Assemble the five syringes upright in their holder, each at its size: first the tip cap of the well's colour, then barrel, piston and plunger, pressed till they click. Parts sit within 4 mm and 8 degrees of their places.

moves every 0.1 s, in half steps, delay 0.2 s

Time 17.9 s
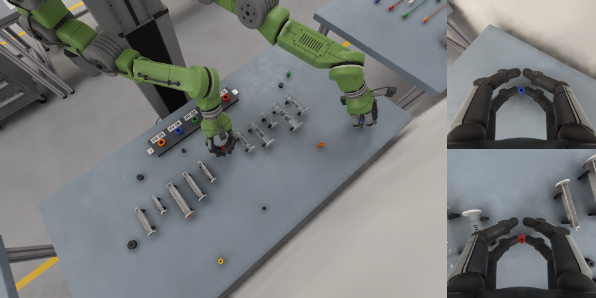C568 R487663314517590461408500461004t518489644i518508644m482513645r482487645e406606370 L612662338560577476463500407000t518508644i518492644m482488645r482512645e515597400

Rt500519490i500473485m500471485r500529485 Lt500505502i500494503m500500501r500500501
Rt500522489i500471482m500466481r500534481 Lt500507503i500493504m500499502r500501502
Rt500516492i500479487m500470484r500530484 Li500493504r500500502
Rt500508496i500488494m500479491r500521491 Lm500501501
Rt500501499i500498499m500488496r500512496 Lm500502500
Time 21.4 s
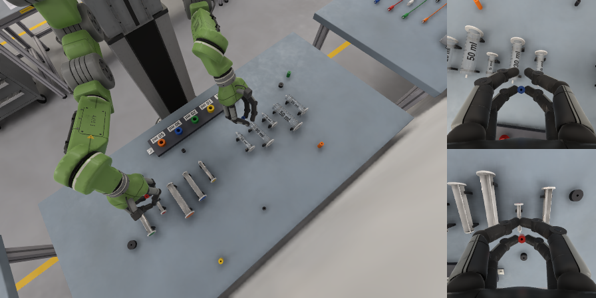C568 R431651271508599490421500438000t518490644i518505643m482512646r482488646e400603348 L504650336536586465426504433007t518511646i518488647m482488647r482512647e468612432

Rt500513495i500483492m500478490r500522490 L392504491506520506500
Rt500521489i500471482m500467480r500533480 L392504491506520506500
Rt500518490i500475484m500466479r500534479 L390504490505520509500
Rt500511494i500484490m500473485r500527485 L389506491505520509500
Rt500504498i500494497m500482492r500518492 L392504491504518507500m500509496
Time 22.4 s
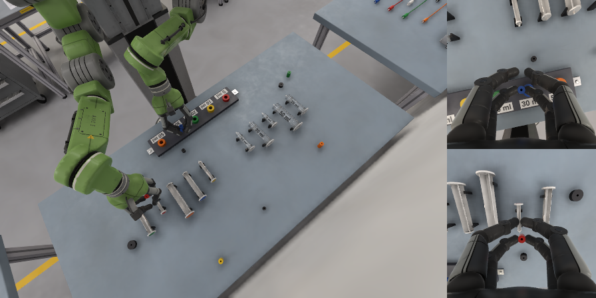C568 R431651270508599490421500438004t518488644i518508644m482513646r482488646e400603348 L450654331517592465409501460007t518511646i518488647m482488647r482512647e463611426

Rt500522489i500471482m500467480r500533480 L489500505
Rt500519490i500475484m500466479r500534479 Lr500489496
Rt500511494i500484491m500473485r500527485 Lm500510496
Rt500504498i500494497m500482492r500518492
Rt500497501i500503502m500492497r500508497
Rt500493502i500508504m500497499r500503499
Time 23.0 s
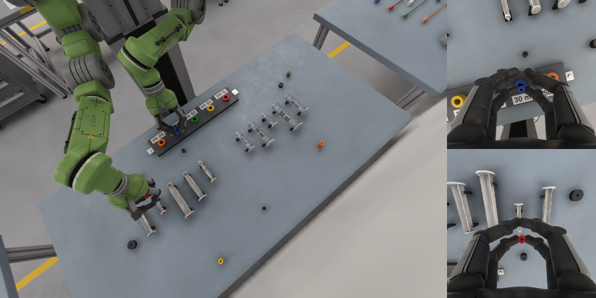C568 R431651270508599490421500438000t518493643i518503641m482511645r482489645e400603348 L446654332515593466408500461007t518511646i518488647m482488647r482512647e462611425

hold
Rt500500501i500501500m500492497r500508497
Rt500513495i500484491m500478489r500522489
Rt500522489i500472482m500467480r500533480
Ri500475484m500466479r500534479 Lm500511496r500489495
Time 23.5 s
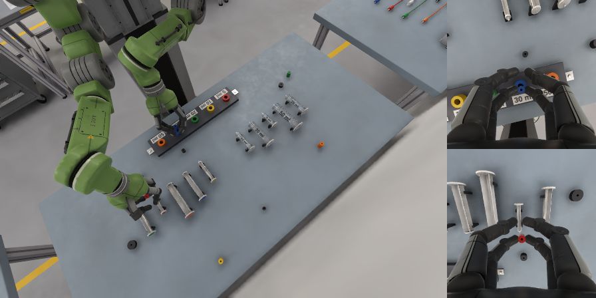C568 R431651270508599490421500438007t518487645i518510645m482513646r482488646e400603348 L446654332515593466408500461007t518511646i518488647m482488647r482512647e462611425

R502498503t500511494i500484492m500473486r500527486 L502500503
Rt500504498i500494498m500482492r500518492 L503500505r500488495
R502498503t500497501i500503502m500492497r500508497
Rt500493502i500508503m500497499r500503499
Ri500508503
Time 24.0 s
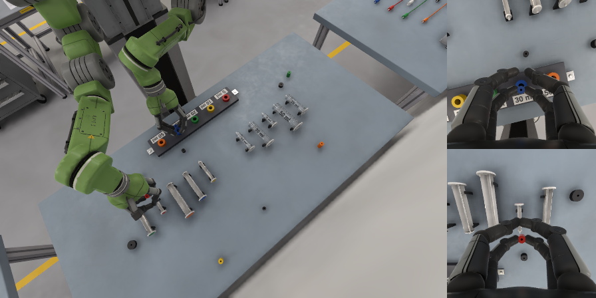C568 R431651271508599490421500438000t518492643i518503642m482512646r482489646e400603348 L446654332515593466408500461007t518511646i518488647m482488647r482512646e462611425

Rt500501500i500501500m500492497r500508497
Rt500513495i500484492m500478490r500521490 Lm500512495
Rt500521489i500472483m500467481r500533481
Rt500518490i500475484m500466479r500534479
Rt500510495i500485492m500474486r500526486 L500502500
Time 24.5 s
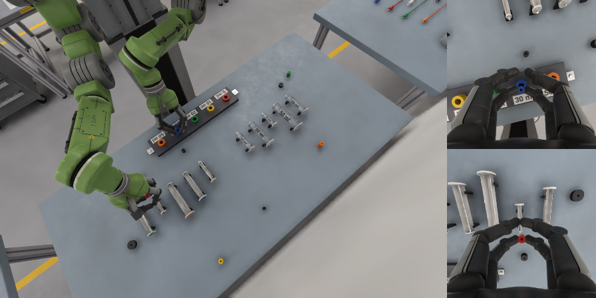C568 R432651271508599490421500438000t518491643i518505642m482512646r482488646e400603348 L446654332515593466408500461007t518511646i518488647m482488647r482512646e462611425

Rt500503498i500495497m500483492r500517492 L499510498
Rt500496501i500504502m500493497r500507497 L501514497498500501500m500513495r500488496
Rt500493502i500509504m500497499r500503499 L500512500
L501508502
Rt500505498i500494497m500485494r500515494 L500504500
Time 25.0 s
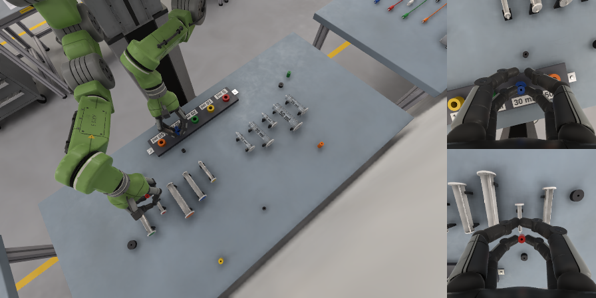C568 R432651271508599490421500438000t518491643i518504642m482512646r482488646e400603348 L446656331514593465408500461007t518511646i518488647m482488647r482512647e462612425

Rt500517492i500477487m500472485r500528485 L502502499
Rt500522489i500471482m500466479r500534479 L502502499497500499500r500488495
Rt500515493i500480488m500469482r500531482 L501502502491500496500
Rt500507497i500489495m500478489r500522489 L497502507483500492500
Rt500500499i500499500m500487495r500513495 L496504512477500489500r500488495
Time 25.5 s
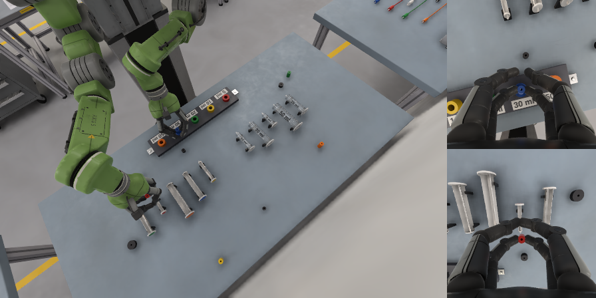C568 R432651271508599490421500438000t518493642i518503641m482511645r482489646e400603348 L447657330515592464408499461007t518511646i518488647m482488647r482512647e462613425

Rt500493502i500508503m500497499r500503499 L495504515472500489500
Ri500508503 L495506515472500489500m500513495
Rt500498501i500503501m500492497r500508497 L496506512476500491500r500488495
Rt500511495i500486492m500478489r500522489 L496502509482500494500m500514494
Rt500521489i500472483m500467480r500533480
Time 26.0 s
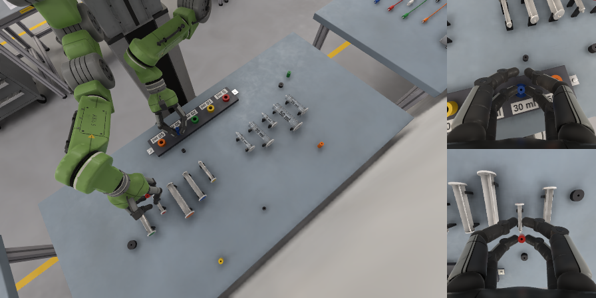C568 R432651271508599490421500438007t518487645i518509644m482513646r482487646e400603348 L446658332523580445408500461007t518511646i518488647m482488647r482512647e465617435

Rt500519490i500475484m500466479r500534479 Lr500488494
Rt500511495i500485492m500473486r500527486
Rt500504498i500494498m500482492r500518492
Rt500497501i500504502m500492497r500508497
Rt500493502i500509504m500497499r500503499 Lr500487495
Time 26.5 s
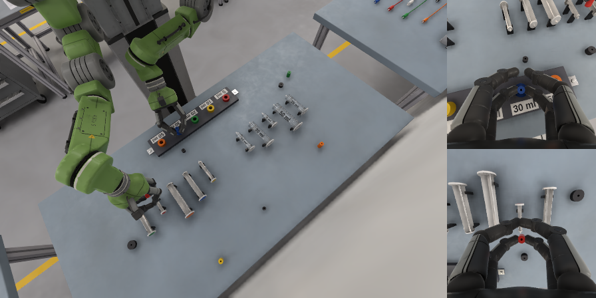C568 R432651271508599490421500438000t518492643i518503641m482511645r482488646e400603348 L446658333525576440408499461007t518511646i518488647m482488647r482512646e466618438

hold
Rt500501500i500499500m500491496r500510496
Rt500513495i500482491m500477489r500523489
Rt500522488i500470481m500466479r500534479 Lm500514494
Rt500518490i500476484
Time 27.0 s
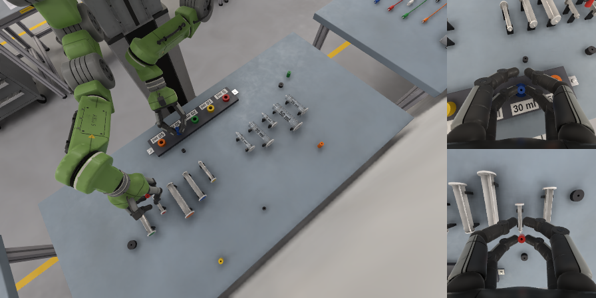C568 R432651271508599490421500438004t518488644i518508644m482512646r482488646e400603348 L446658333525576440408500461007t518511646i518488647m482488647r482512646e466618438

Rt500510495i500486492m500474486r500526486
Rt500503499i500495498m500483493r500517493
Rt500496502i500505503m500493498r500507498
Rt500493502i500509504m500497499r500503499
Lm500515494
Rt500504498i500495497m500487494r500514494 Lt500504500i500496500m500510495r500491495
Rt500516493i500478488m500474486r500527486 Lt500510500i500490500m500503496r500498496
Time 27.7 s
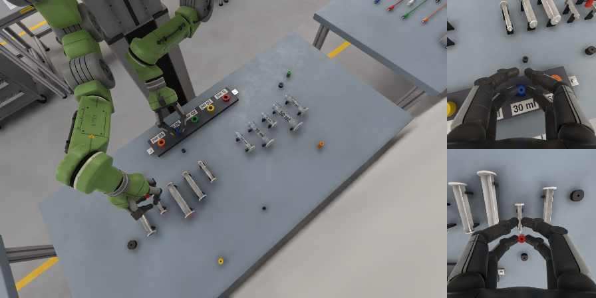C568 R432651271508599490421500438006t518487644i518509644m482512646r482487646e400603348 L446658333525576440408500461007t518511646i518488647m482488647r482512647e466618438

Rt500522489i500471481m500466479r500534479 Lt500515500i500486500m500495497r500506497
Rt500516491i500478486m500467480r500533480 Lt500512500i500487500m500492498r500509498
Rt500509495i500488493m500476487r500524487 Li500492500m500490499r500511500
Rt500501499i500497499m500485494r500515494 Lm500489502r500511502
Rt500494502i500507503m500495498r500505498 Lm500491503r500508503
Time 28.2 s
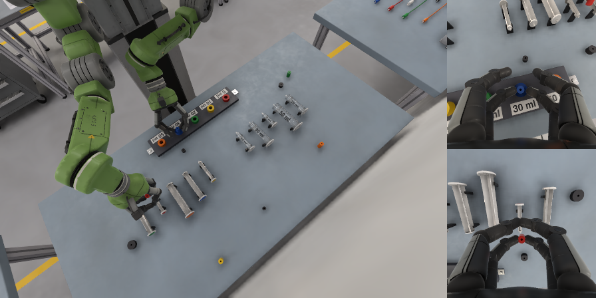C568 R432651271508599490421500438000t518493642i518503641m482511645r482489646e400603348 L445658333524577441408500461036t518527646i518474647m482483644r482518644e466618438

Rt500493502i500509504m500497499r500503499
Rt500496501i500506502m500495498r500505498
Rt500509496i500489494m500481491r500519491
Rt500520490i500474484m500469482r500531482 L499498503
Rt500520490i500473483m500466479r500534479
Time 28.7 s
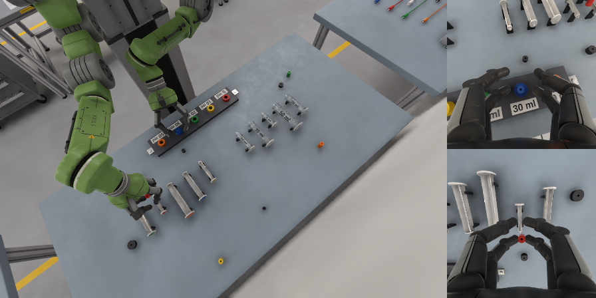C568 R432651271508599490421500438008t518487644i518510644m482512646r482487646e400603348 L445658333524577441408499461040t518528646i518472647m482472646r482528647e466618438

Rt500512494i500483490m500472484r500529484 L501492502
Rt500505498i500492497m500481491r500520491 L507472503
R508498502t500498501i500502502m500490497r500510496 L521458504
R531498505t500493503i500509504m500497500r500503499 L555462506
R557496509m500497499 L587474508500498500500
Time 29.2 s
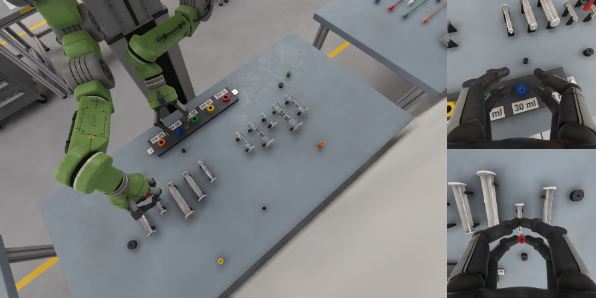C568 R432651271508599490421500438000t518492642i518504642m482511645r482488646e400603348 L446654333524577440408499462040t518528646i518472647m482472646r482528647e466618438

R586494513t500502499i500497499m500488495r500512495 L600482507500496500500
R598494522t500515493i500480489m500474486r500525487 L604488502500496500500
R594496543t500522488i500470481m500466478r500534479 L604492497502496499500
R580500566t500516491i500478486m500467480r500533480 L601492497502494499500
R562504586t500508496i500487494m500476488r500524488 L600490495501494502500
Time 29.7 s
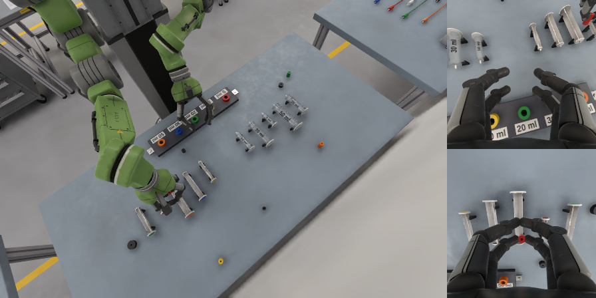C568 R451651274507599490421500438000t518493642i518504642m482511646r482488646e407603345 L470649334525577441408499460040t518528646i518472647m482472646r482528647e468616445

R543506598t500501499i500497499m500486494r500515494 L600490495501494502500
R530508606t500494502i500506503m500495499r500506498 L602490494502494499500
R524508608t500493502i500509503m500497499r500503499 L600490491502494499500
R519510608t500496501i500506502m500495498r500505498e476524552 L601492490503492501500e504498476
R519510608t500509496i500489494m500481491r500519491e477522547 L601492490503492501500e517488455
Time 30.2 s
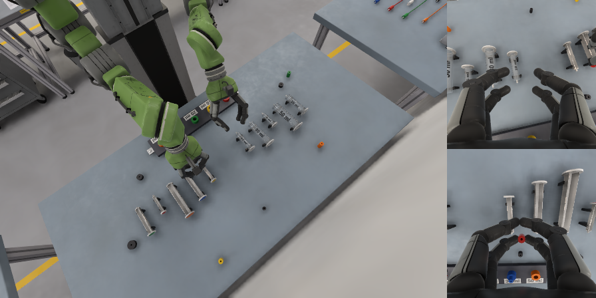C568 R465652299508599489421500438001t518489644i518506643m482512646r482488646e408606357 L498647332526579444410498456040t518528646i518472647m482472647r482528647e466615441

R522510609t500520491i500474485m500469482r500531482e480514540 L601490490503494501500e525488449
R528508607t500520490i500473483m500466479r500534479e483508534 L602490491503494501500e532490450
R531506605t500512494i500483490m500472484r500529484e492508526 L602492494503492501500e536492452
R538504604t500505498i500492496m500480491r500520491 L602492494503492501500
R543504600t500498501i500501501m500490496r500510496 L599492498503494501500
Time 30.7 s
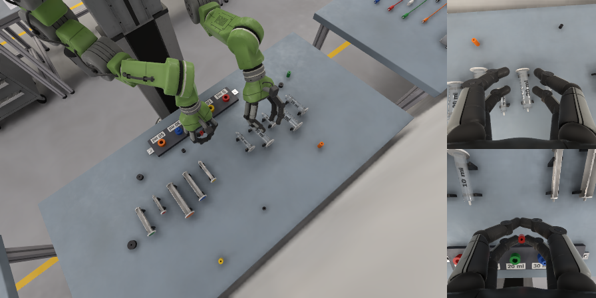C568 R472655327508599489421500439000t518493642i518503641m482511645r482489645e401611370 L526645329528581448413498450040t518528646i518472647m482472647r482528647e471613429

R549502599t500492502i500509504m500497499r500503499 L602492501502494499500
R552500597t500493502 L600494507503492501500
R553498590t500502499i500497499m500488495r500512495 L597496516
R546498575t500515493i500480489m500475487r500525487 L591500534501494502500
R535498558t500522489i500470481m500466479r500534479 L578506546
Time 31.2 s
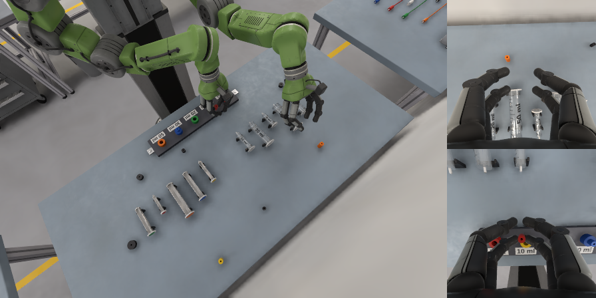C568 R484655354508599489421499438009t518486644i518510645m482513646r482487646e405612374 L554644329530582451416498445040t518528646i518472647m482472647r482528647e484610417

R522500540t500516491i500478486m500467480r500533480 L551510549502496499500
R514500527t500508496i500488494m500476488r500524488 L524514539
R507500515t500501500i500497499m500485494r500515494 L502514527
R501500506t500494502i500507503m500495498r500505498 L491510515
Rt500493502i500509503m500497499r500503499
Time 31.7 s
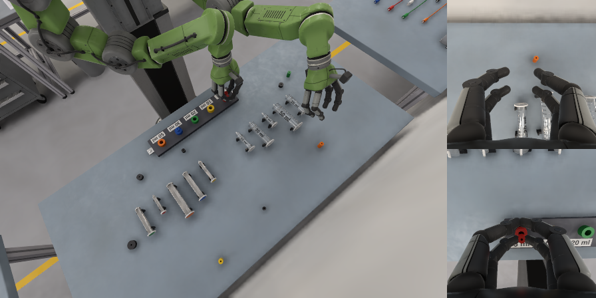C568 R492656366508599490421500438000t518493642i518503642m482511646r482489645e412612376 L569647340530583453418498443040t518528646i518472647m482472647r482528647e492609417

Rt500496501i500506502m500495498r500505498
Rt500509496i500489494m500481491r500519491
Rt500520491i500474485m500469482r500531483
Rt500520489i500473483m500466479r500534479
Rt500512494i500483490m500471484r500528484
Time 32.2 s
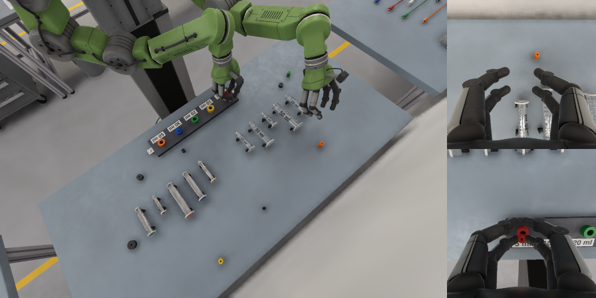C568 R493656366508599490421500438000t518492642i518504641m482512646r482488645e413612376 L568648341531583453418498443040t518528646i518472647m482472647r482528647e490610419

Rt500505498i500492497m500480491r500519491
Rt500498501i500501501m500490496r500510496
Rt500493502i500509504m500497499r500503499
Rt500493502r500503499
R497498499t500497501i500504502m500495498r500505498 L497498499
R495498499t500510496i500486493m500481491r500519491 L495498499
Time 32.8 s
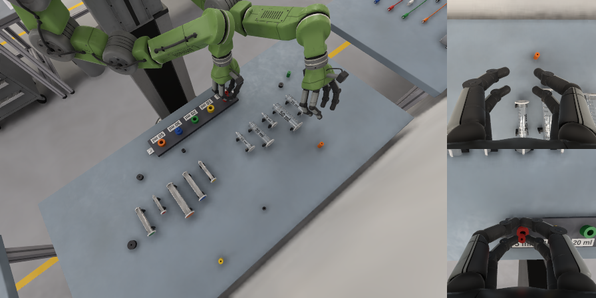C568 R493656366508599490421500438000t518491643i518505642m482512646r482488646e413612376 L568648341531583453418498443040t518528646i518472647m482472647r482528647e490610419

Rt500520490i500473484m500469482r500531482
Rt500520490i500473483m500466480r500534480
Rt500512494i500483490m500471484r500528484 L498498501
Rt500505498i500492496m500480491r500519491
Rt500498500i500501501m500490496r500510496
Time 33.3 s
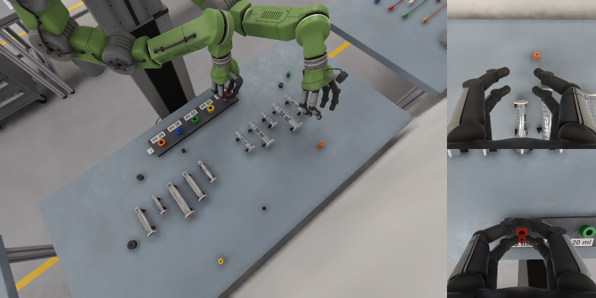C568 R492656366508599490421500438000t518493642i518503641m482512645r482489645e412612376 L568648341531583453418498443040t518528646i518472647m482472647r482528647e490610419

Rt500493502i500509504m500497499r500502499
Rt500494502r500503499
Rt500499501i500503501m500493498r500506498
Rt500511496i500485493m500479491r500520491
Rt500521490i500472484m500468482r500532482
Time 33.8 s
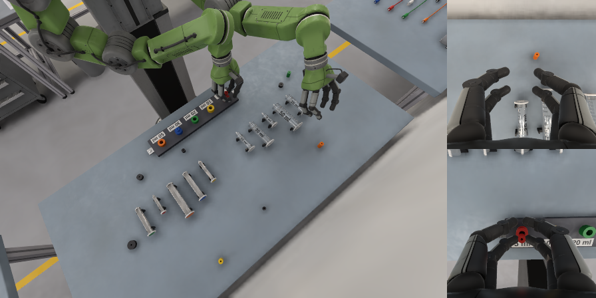C568 R492656366508599490421500438007t518487644i518509644m482513646r482487646e412612376 L568648341531583453418498443040t518528646i518472647m482472647r482528647e490610419

Rt500519490i500474484m500466480r500534480
Rt500513493i500482489m500472484r500529484
R498504501t500505497i500492496m500480491r500520491
R497508499t500498500i500501501m500490496r500510496
R497510499t500493502i500509503m500497499r500503499
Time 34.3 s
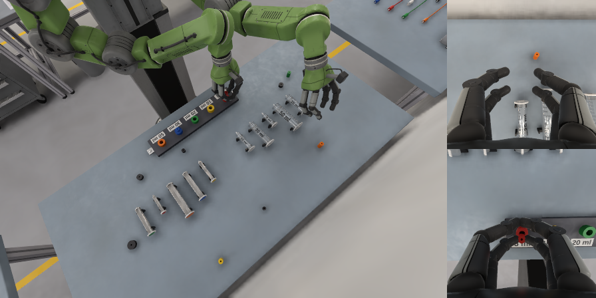C568 R492656366508599490421500438000t518493643i518503642m482511646r482489645e412612376 L568648341531583453418498443040t518528646i518472647m482472647r482528647e490610419

R497508499i500508503
R497506499t500502500i500499500m500489496r500511496
R499504498t500514494i500482491m500476488r500524488
R499502498497500499500t500522489i500471482m500466479r500534479
R499500498496500498500i500476484
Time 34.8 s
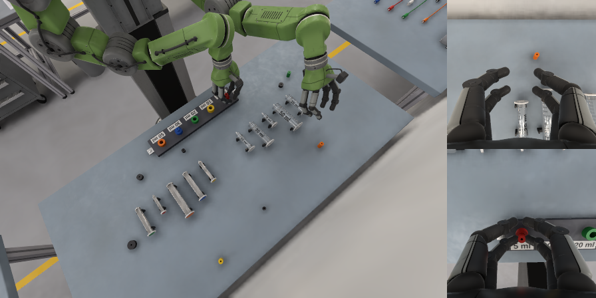C568 R492658366508599490421500438006t518487644i518509644m482512646r482488646e412613376 L568648341531583453418498443040t518528646i518472647m482472647r482528647e490610419

R498502501491500494500t500509495i500486492m500475487r500525487
R494502506485500488500t500502499i500495498m500484493r500516493e472508508
R491502508478500483500t500495501i500505502m500494498r500506498
R489502509474500481500t500493502i500509503m500497499r500503499
R490504511477500481500r500503499
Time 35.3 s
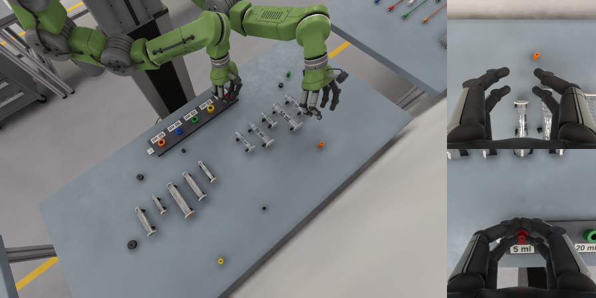C568 R492659366514597482421500438000t518492643i518504642m482512646r482489646e409614377 L568648341531583453418498443040t518528646i518472647m482472647r482528647e490610419

R490506511482500485500t500507497i500491495m500482492r500517492
R494502506488500491500t500519491i500475486m500470483r500530484
R497500502495500496500t500521489i500472482m500466479r500534479
Rt500513494i500482490m500471484r500529484
Rt500506497i500491496m500479490r500520490
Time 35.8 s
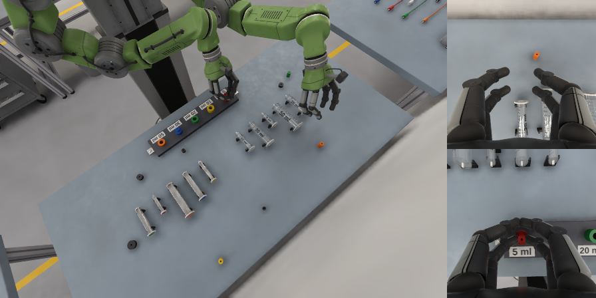C568 R491659367526590466421499438000t518493642i518503641m482512646r482489645e400618379 L568648341531583453418498443040t518528646i518472647m482472647r482528647e490610419

Rt500499500i500501501m500489496r500511496
Rt500493502i500509504m500497499r500503499
Rr500503499
Rt500497501i500504502m500495498r500505498
Rt500510496i500486493m500481491r500519491
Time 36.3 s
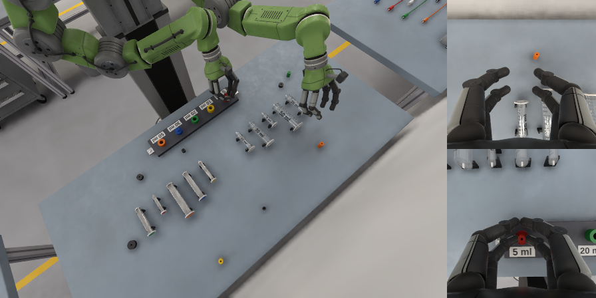C568 R491659367526590466421500438003t518488644i518508644m482512646r482488646e400618379 L568648341531583453418498443040t518528646i518472647m482472647r482528647e490610419

Rt500520490i500473484m500469482r500531482
Rt500520490i500473483m500466480r500534480
Rt500512494i500483490m500471484r500528484
Rt500505498i500492496m500480491r500519491
Rt500498500i500501501m500490496r500510496
Rt500493503i500508504m500497500r500503500
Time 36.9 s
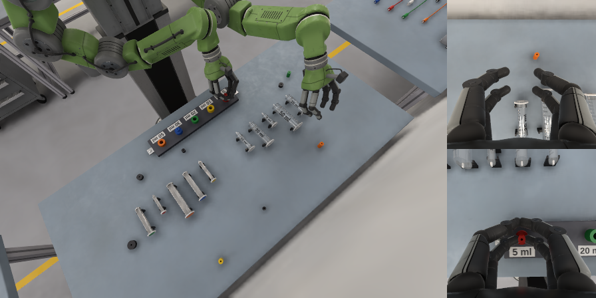C568 R491659367526590466421500438000t518493642i518503641m482511645r482489645e400618379 L568648341531583453418498443040t518528646i518472647m482472647r482528647e490610419

Rt500494502i500508503m500497499
Rt500501500i500501500m500491497r500509497
Rt500513494i500483491m500477489r500523489
Rt500522489i500471482m500466479r500534479
Rm500466479
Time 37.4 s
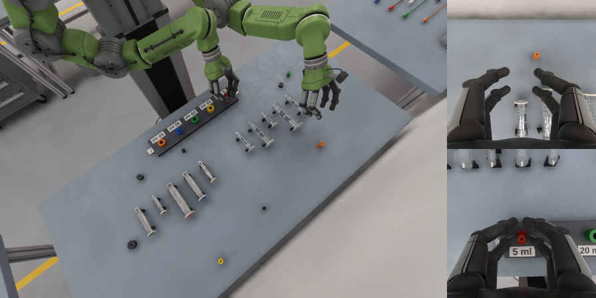C568 R491659367526590466421500438004t518489644i518508644m482512646r482488646e400618379 L568648341531583453418498443040t518528646i518472647m482472647r482528647e490610419

Rt500510495i500485492m500474486r500526486
Rt500506496i500489494m500478488r500522488
Rt500495500i500503500m500491495r500509495
Rt500482503i500521505m500509500r500491500
R498498501t500477503i500528505m500516501r500484501
Rt500483503m500518502r500482502
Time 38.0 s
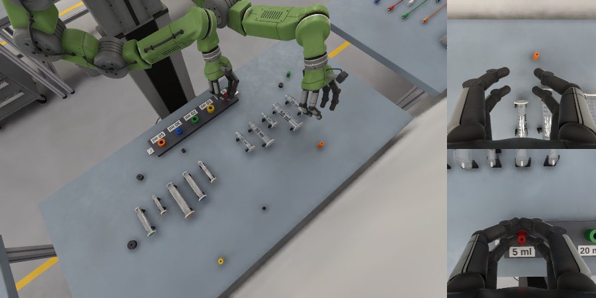C568 R491659367526590466421500438000t518491643i518503641m482512645r482488645e400618379 L568648341531583453418498443040t518528646i518472647m482472647r482528647e490610419

Ri500511501m500512501
Rt500499501m500504501r500496501
Rt500501500
Ri500499500m500499500
Rt500501500
Rt500501500
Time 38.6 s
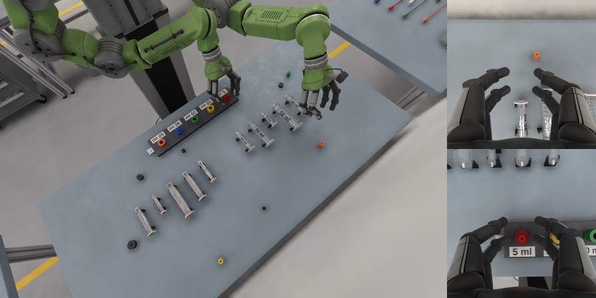C568 R491659367526590466421500438043t518471646i518529646m482528647r482471647e400618379 L568648341531583453418498443040t518528646i518472647m482472647r482528647e490610419

hold
R497498499
Rt500501500i500499500
R505496492
R519490474
R532482452 L501498490501496502500
R543476429 L506500468504488502500
R540474412499502498500 L511506442508480505500
R526480400496504498500 L514516419512472509500
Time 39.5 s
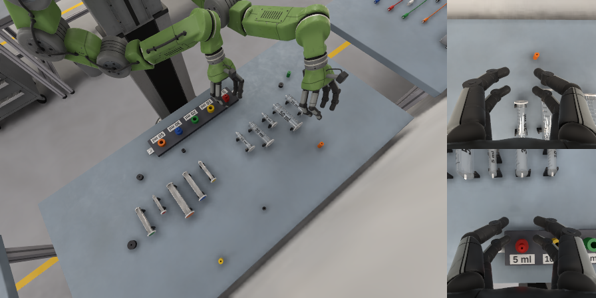C568 R494657363526590466421500438041t518472646i518528646m482528647r482471647e404617378 L568648341531583453418498442040t518528646i518472647m482472647r482528647e491610418

R508488394495504496500 L513518414512470509500
R493492392494504494500 L511514425509474506500
R485494394492506495500 L506510445508480505500
R481496397493508497500 L503504463505486504500
R481498397493506497500 L501502478503492501500
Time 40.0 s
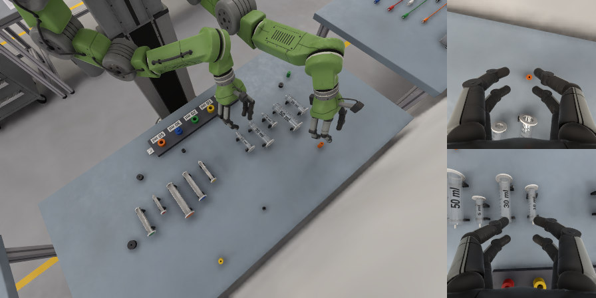C568 R501653335527589463419500441041t518472646i518528646m482528647r482471647e411616373 L573653322533589469434499425040t518528646i518472647m482472647r482528647e500602399

R483498396492506495500 L501500490500496500500
R483498396492508495500 L500500496500498500500
R483498396493508497500
R482500394493506497500
R482498394492506495500
